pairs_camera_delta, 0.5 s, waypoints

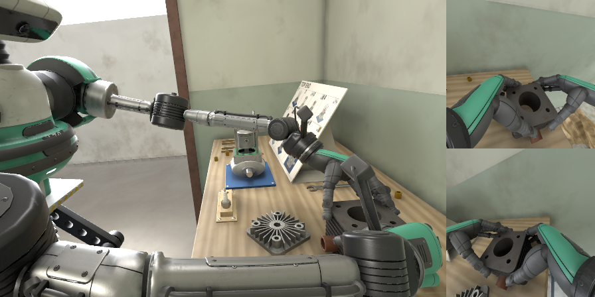R 251 145 418, 6 29 96, 100 -9 -3, 96, tips 13 -12 122, 17 105 124, 4 100 126, -13 96 122, -27 97 106. L 251 116 466, 7 91 -42, -100 9 3, 96, tips 17 14 122, 23 -103 125, 3 -99 125, -13 -99 122, -28 -95 107. Base. Camera 347, -9 -95 -30

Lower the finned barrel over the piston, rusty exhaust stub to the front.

R: position x=+0 y=-1 z=+4 rotation rx=-0.6 ry=-0.4 rz=+0.4 thumb thumb_x=+2 thumb_y=-8 thumb_z=-4 index index_x=+3 index_y=+7 index_z=-5 middle middle_x=+0 middle_y=+11 middle_z=-4 ring ring_x=+0 ring_y=+15 ring_z=-3 little little_x=+0 little_y=+8 little_z=-4 | L: position x=+1 y=+4 z=+2 rotation rx=-0.1 ry=-0.5 rz=+0.6 thumb thumb_x=-1 thumb_y=+8 thumb_z=-3 index index_x=-1 index_y=-11 index_z=-6 middle middle_x=+0 middle_y=-11 middle_z=-2 ring ring_x=+0 ring_y=-11 ring_z=-2 little little_x=+0 little_y=-11 little_z=-5 | base forward=+0 left=+0 turn_left=+0.0
